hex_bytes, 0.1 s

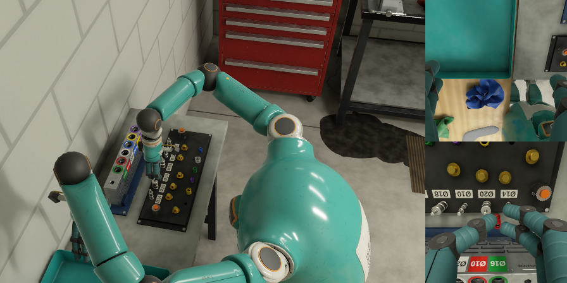R -190 1189 939, 1 100 -2, -14 -2 -99, 4, tips 0 -8 144, 12 16 146, -12 11 145. L -291 970 589, 0 100 0, 24 0 97, 126, tips 0 75 145, 12 -74 147, -12 -74 147. Base. Camera 1305, 0 74 67, 100 1 0

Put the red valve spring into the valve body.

6FE7AF7A07F9802811FFF800800800800800800800800800800800800800800800000800800800800800800800800800800800800
